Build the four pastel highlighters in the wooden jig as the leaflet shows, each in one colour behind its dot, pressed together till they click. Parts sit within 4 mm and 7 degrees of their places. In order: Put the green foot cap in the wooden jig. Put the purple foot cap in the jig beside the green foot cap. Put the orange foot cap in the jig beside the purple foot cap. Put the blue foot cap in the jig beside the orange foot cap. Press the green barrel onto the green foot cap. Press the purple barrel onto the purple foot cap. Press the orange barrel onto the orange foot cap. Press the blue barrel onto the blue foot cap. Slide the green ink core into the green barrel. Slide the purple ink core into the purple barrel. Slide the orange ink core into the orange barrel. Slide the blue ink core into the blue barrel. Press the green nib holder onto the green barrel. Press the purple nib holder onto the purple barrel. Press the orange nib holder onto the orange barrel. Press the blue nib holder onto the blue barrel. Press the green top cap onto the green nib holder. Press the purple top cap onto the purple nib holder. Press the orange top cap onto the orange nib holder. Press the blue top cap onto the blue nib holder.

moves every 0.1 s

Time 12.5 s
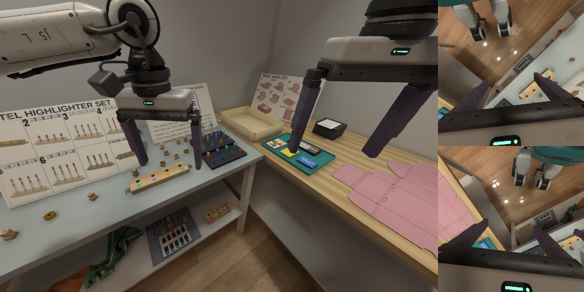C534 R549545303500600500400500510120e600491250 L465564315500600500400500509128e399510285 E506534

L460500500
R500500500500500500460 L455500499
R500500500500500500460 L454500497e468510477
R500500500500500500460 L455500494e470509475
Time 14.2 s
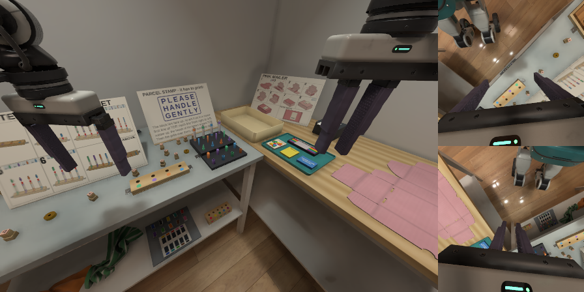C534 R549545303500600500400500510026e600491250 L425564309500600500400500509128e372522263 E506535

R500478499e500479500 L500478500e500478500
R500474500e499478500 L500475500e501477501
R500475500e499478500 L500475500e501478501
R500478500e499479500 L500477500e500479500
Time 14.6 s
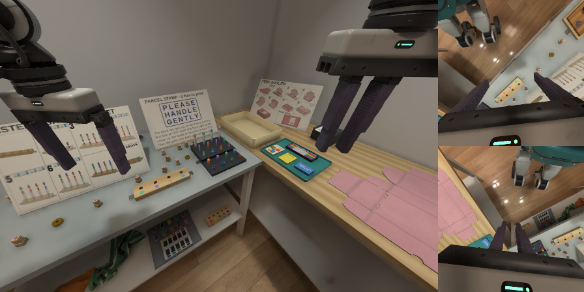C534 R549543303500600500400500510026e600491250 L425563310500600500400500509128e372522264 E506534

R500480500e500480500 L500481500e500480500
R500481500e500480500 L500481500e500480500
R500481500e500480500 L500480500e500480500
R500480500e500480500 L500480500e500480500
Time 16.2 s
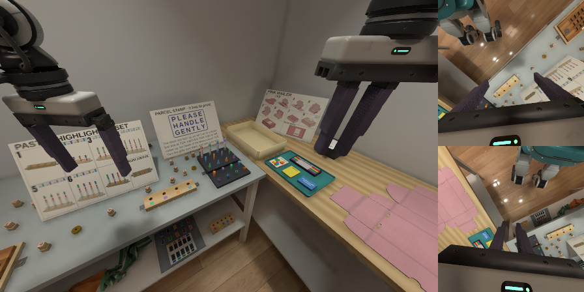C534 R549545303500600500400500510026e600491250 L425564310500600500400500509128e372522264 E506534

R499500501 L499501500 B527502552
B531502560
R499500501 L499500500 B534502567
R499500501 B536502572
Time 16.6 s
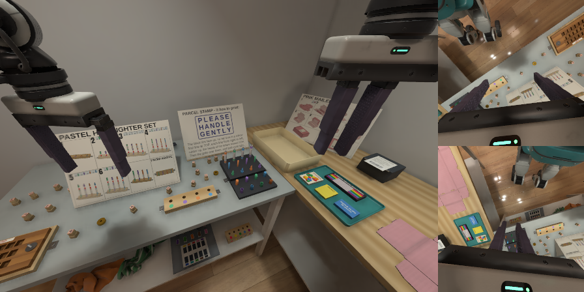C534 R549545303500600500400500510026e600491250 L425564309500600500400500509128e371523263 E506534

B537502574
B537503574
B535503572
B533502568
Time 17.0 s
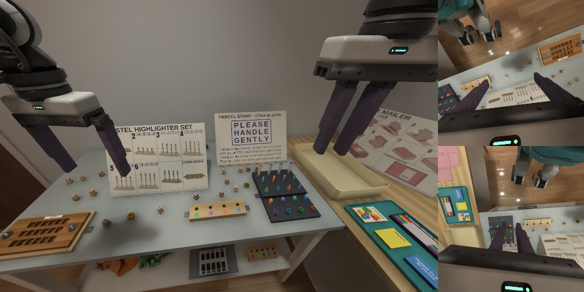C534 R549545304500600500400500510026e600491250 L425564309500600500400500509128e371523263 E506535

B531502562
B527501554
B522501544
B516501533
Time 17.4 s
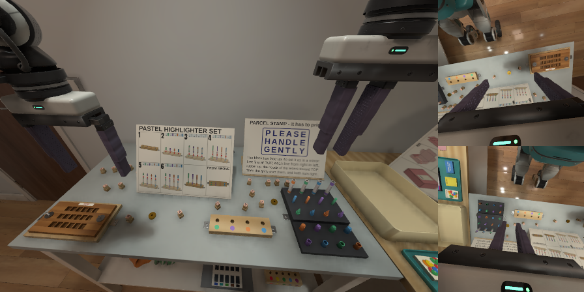C534 R549545304500600500400500510026e600491250 L425564309500600500400500509128e371522263 E506535

R501500498 B510500521
L501499500 B504500509
R502499499 L502499500
R501499499
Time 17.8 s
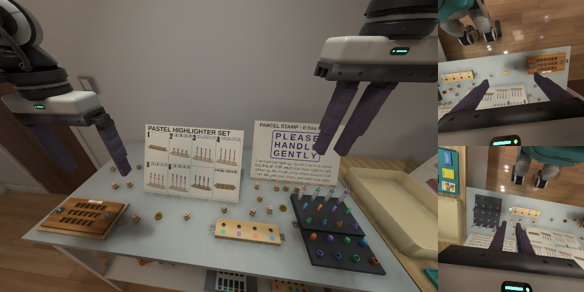C534 R549545303500600500400500510026e600491250 L425564309500600500400500509128e372522264 E506535

hold
hold
E499500
E484505
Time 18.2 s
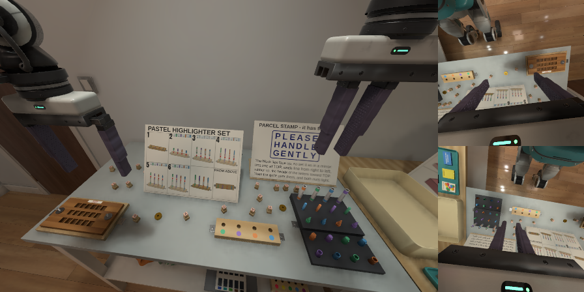C534 R549545304500600500400500509026e600491251 L425564309500600500400500509128e372522263 E505535

E456513
E428522
E415526
E423524
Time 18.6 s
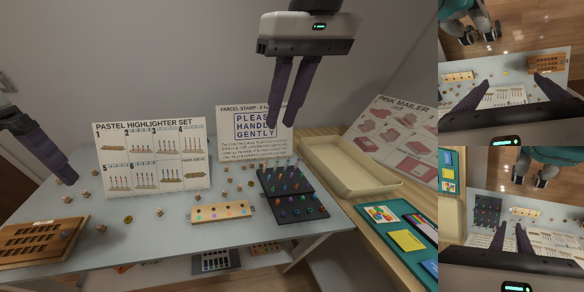C540 R524543316500600500402500480026e588489280 L404562285500600500402500479128e366520226 E488540

E449516
hold
hold
hold
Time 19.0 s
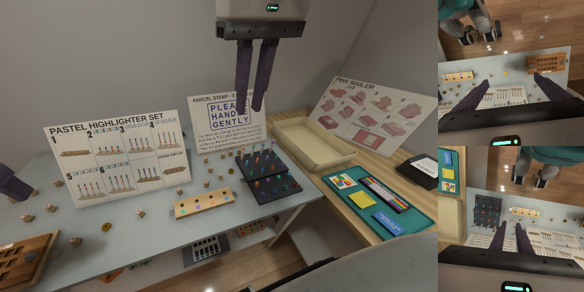C542 R512542319500600500405500468026e580488292 L397561273500600500406500467128e367519209 E481542

hold
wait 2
R509509501
R519518503
R529526505
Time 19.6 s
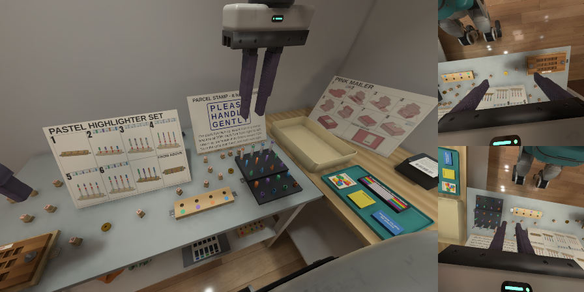C542 R516546320500600500405500467026e585491292 L397561273500600500406500467128e367519209 E481542

R534532505
R535536505e533522496
R535536506e531523494
R535536506e530526493
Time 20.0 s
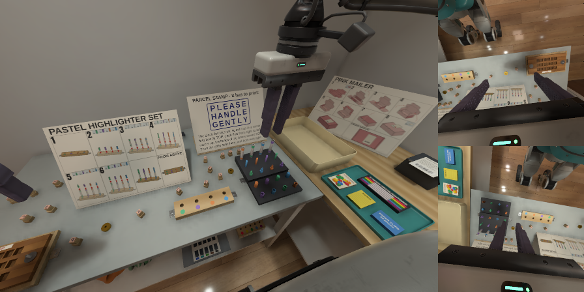C542 R531561322500600500405500467026e599501291 L397561273500600500406500467128e367519209 E481542

R535537505e528528493
R533538505e527533494
R532539505e524536494
R530541505e522536492
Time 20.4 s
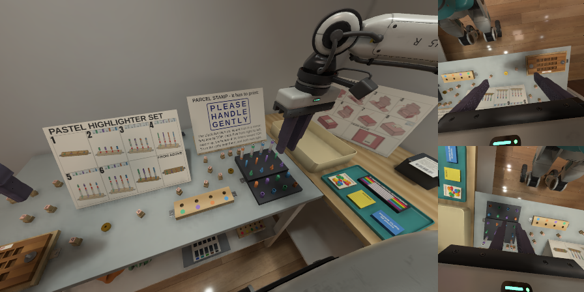C542 R546578325500600500405500467026e612516288 L397561273500600500406500467128e367519209 E481542

R528541504e520535490
R526542504
R522542504
R516538503500501500500
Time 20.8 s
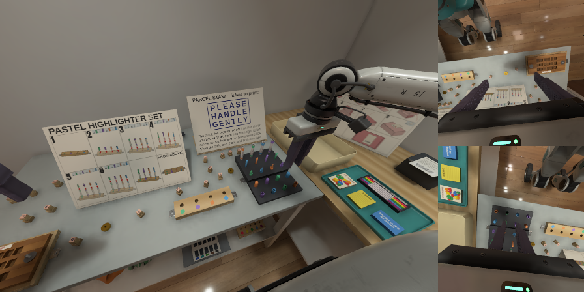C542 R557597326500600500405500467026e619529283 L397561273500600500406500467128e367519209 E481542

R510532501
R505524501e503511498
R502516500e501509500
R501508500e501506500
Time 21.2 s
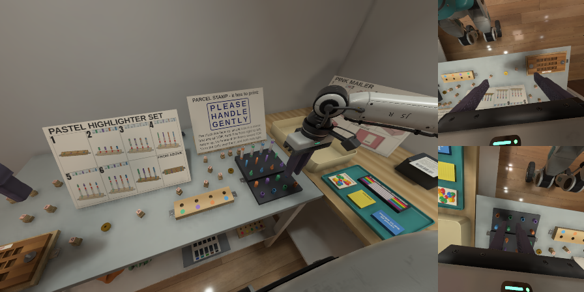C542 R560608327500600499405500468026e620534282 L397561273500600500406500467128e367519209 E481542

hold
hold
hold
R501510500
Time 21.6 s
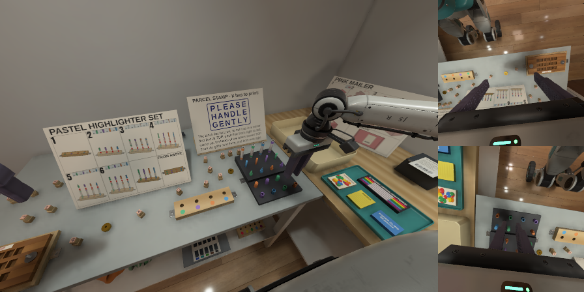C542 R560610327500600500405500468026e621535282 L397561273500600500406500467128e367519209 E481542

R502520499
R501528500
R500532500
R500530500
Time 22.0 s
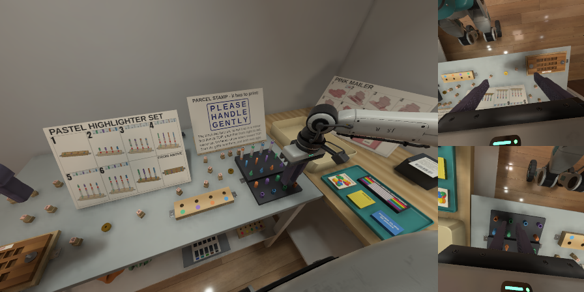C542 R561621327500600499405500468026e620537284 L397561273500600500406500467128e367519209 E481542

R500524500501501500500
R500518500
R500512500
R500506500
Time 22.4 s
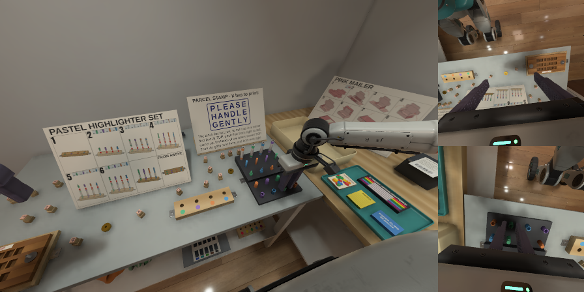C542 R561630327500600500405500469026e619538285 L397561273500600500406500467128e367519209 E481542

hold
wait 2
R500499500500500500474
hold
R500500500
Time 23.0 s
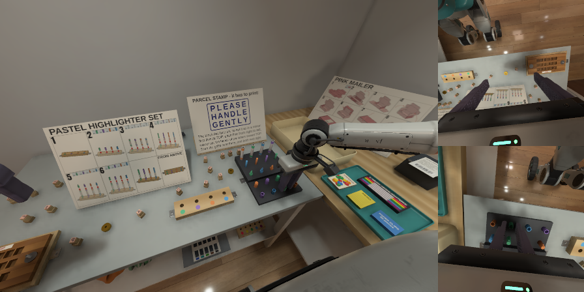C542 R561630327500600500405500469026e619538285 L397561273500600500406500467128e367519209 E481542

hold
hold
hold
R500494500
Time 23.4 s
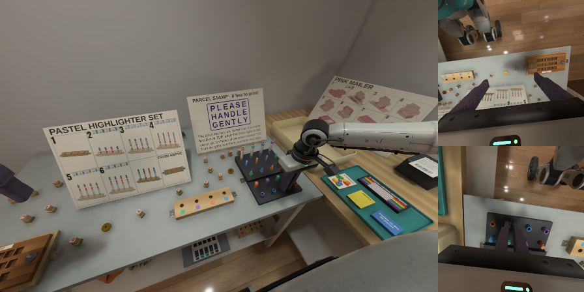C542 R561630327500600500405500469012e619538285 L397561273500600500406500467128e367519209 E481542

R499482500
R490475498
R476476496
R463482494
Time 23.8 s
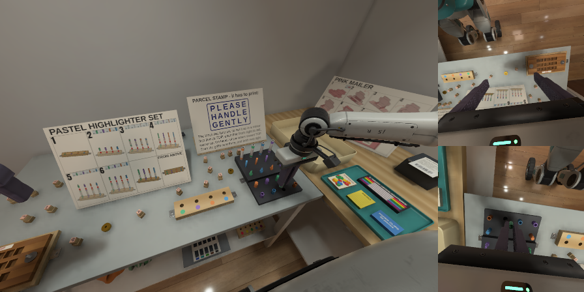C542 R553620326500600500405500469012e618536286 L397561273500600500406500467128e367519209 E481542

R453488492
R449494490
R447497490e462488533
R447498490e458488531
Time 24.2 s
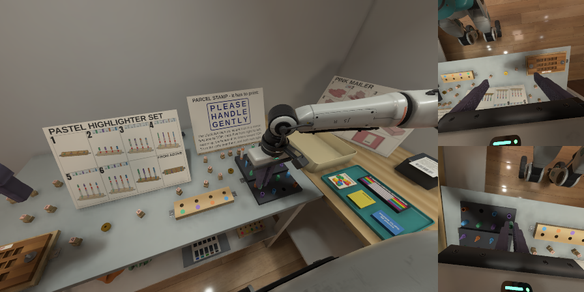C542 R531617321501600500405501469012e603531301 L397561273500600500406500467128e367519209 E481542

R447499491e457491528
R448500491
R448501491
R448501491
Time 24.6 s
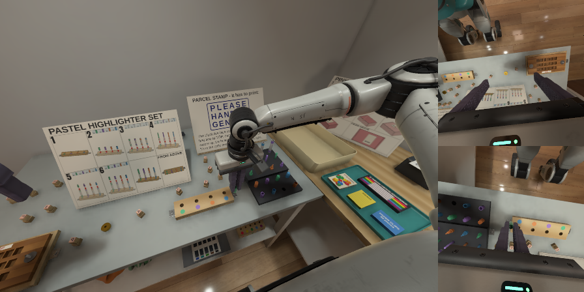C542 R507617317501600500405501469012e582528313 L397561273500600500406500467128e367519209 E481542

R448502490
R447502490e449499510
R447502491
R448503492
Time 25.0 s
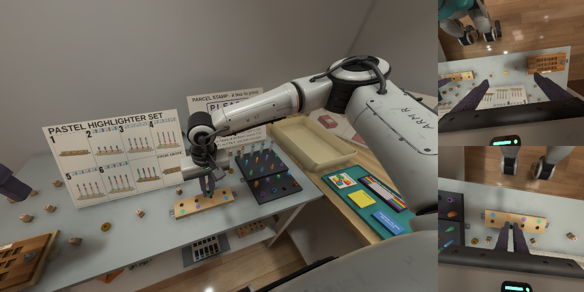C542 R484618312501600500405501469012e558528318 L397561273500600500406500467128e367519209 E481542

R449504491
R454505492
R461507493
R473510496
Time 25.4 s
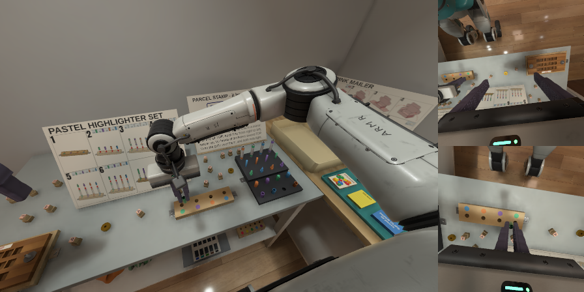C542 R465620309501600500405501469012e538532316 L397561273500600500406500467128e367519209 E481542

R486512498
R496511500
hold
hold
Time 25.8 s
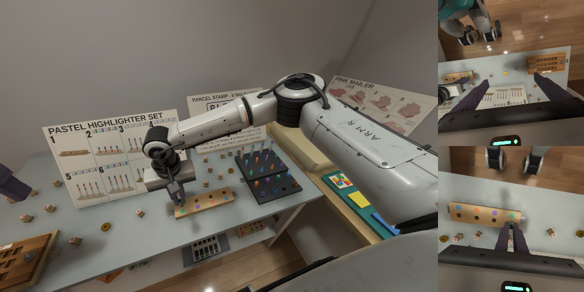C542 R463624309500600500405500469012e534535316 L397560273500600500406500467128e367519209 E481542

R500500500
hold
R500501500
R500502500
R500504500
R500505500
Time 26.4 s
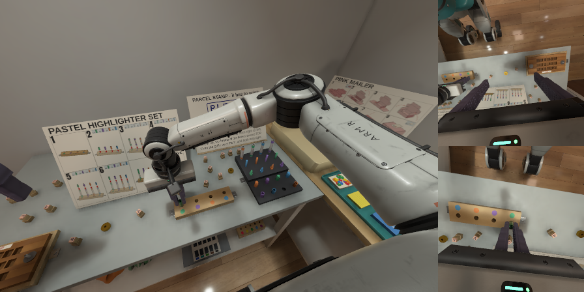C542 R463625309500600500405500469012e534535316 L397561273500600500406500467128e367519209 E481542

R500506500
R500506500
R500505500
R500505500
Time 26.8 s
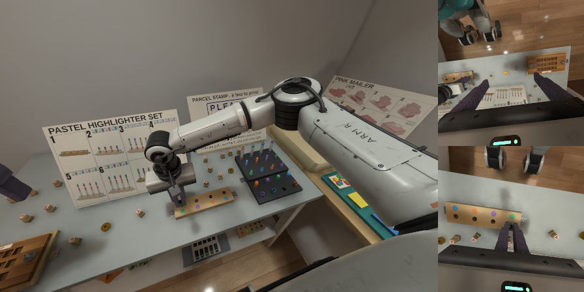C542 R463627309500600500405500469012e534537316 L397561273500600500406500467128e367519209 E481542

R500505500
R500506500
R500505500
hold
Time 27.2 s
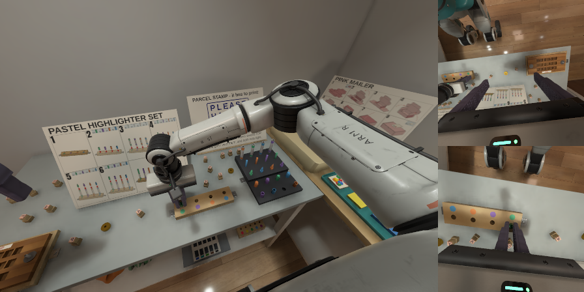C542 R463629309500600500405500469012e533538316 L397560273500600500406500467128e367519209 E481542

R500500500
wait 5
R500500500500500500514
hold
hold
hold
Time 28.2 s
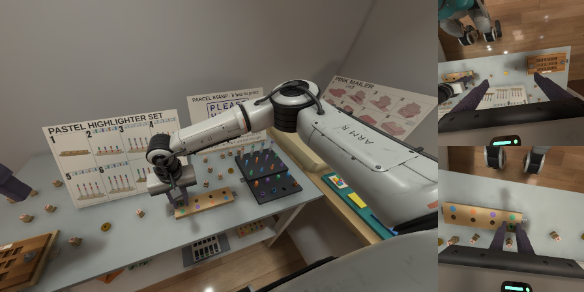C542 R463629309500600500405500469026e534538316 L397561273500600500406500467128e367519209 E481542

hold
hold
R501495500
R502484501
R508474502
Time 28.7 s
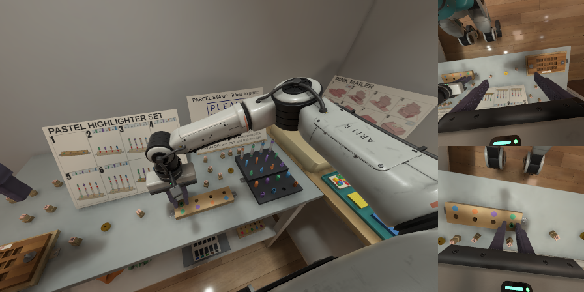C542 R463626309500600500405500469026e535536316 L397561273500600500406500467128e367519209 E481542

R521469503
R534471504
R543478506
R547486507
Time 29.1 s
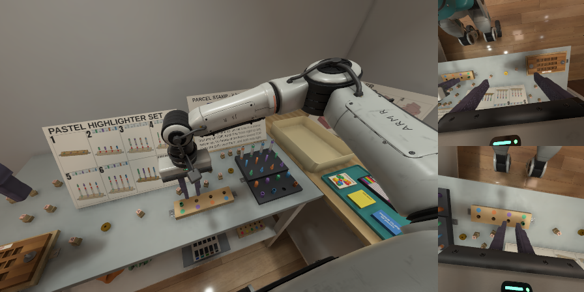C542 R477614311499600501405500469026e550529317 L397561273500600500406500467128e367519209 E481542

R549491507
R551494506499500499500e549493494
R551497507
R551499507
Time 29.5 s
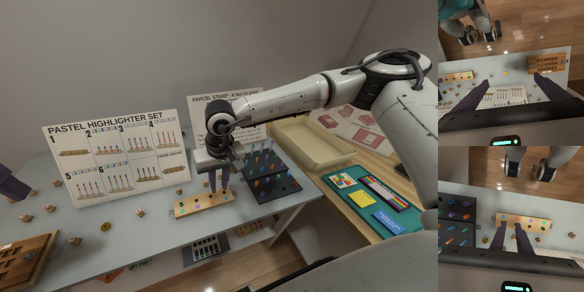C542 R499610314499600500405499469026e573526315 L397560273500600500406500467128e367519209 E481542

R551501507
R551503507
R550506507
R548511506e540507477
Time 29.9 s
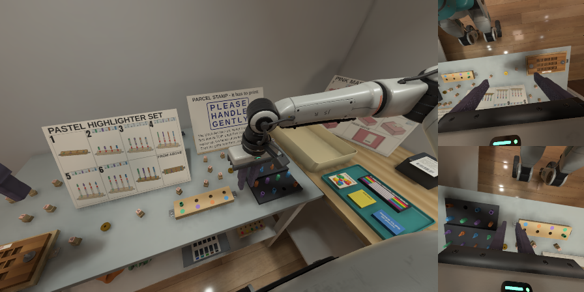C542 R521612317499600500405499469026e595529307 L397560273500600500406500467128e367519209 E481542

R543519505
R534525505
R521530503
R510529501
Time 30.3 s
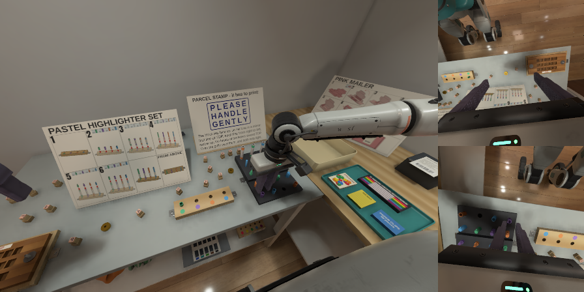C542 R536623319500600499405499469026e606535299 L397560273500600500406500467128e367519209 E481542

R503522500
R500513500
R500506501
hold
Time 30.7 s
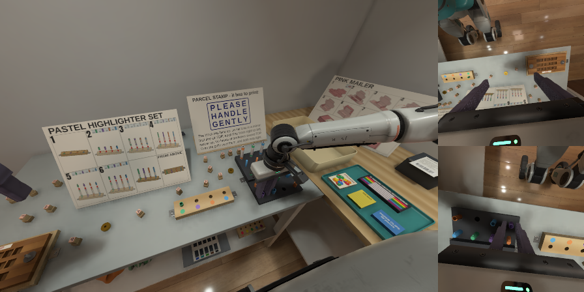C542 R537629319500600500405500469026e605537300 L397560273500600500406500467128e367519209 E481542

hold
R499499499500500500474
hold
R500500500
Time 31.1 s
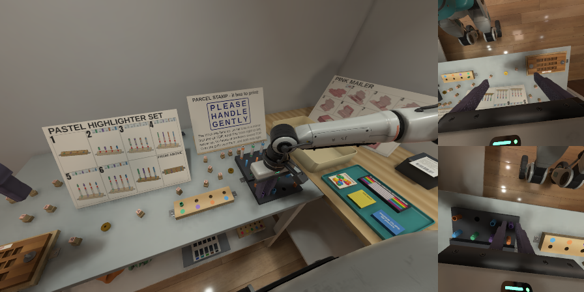C542 R537629319500600500405500469026e605537300 L397560273500600500406500467128e367519209 E481542

hold
hold
hold
R500499500
R500490500
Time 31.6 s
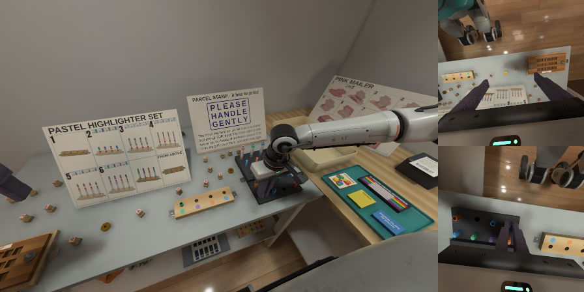C542 R537629319500600500405500469012e605537300 L397560273500600500406500467128e367519209 E481542

R498478500
R488473499
R474475498e481485514
R461483497
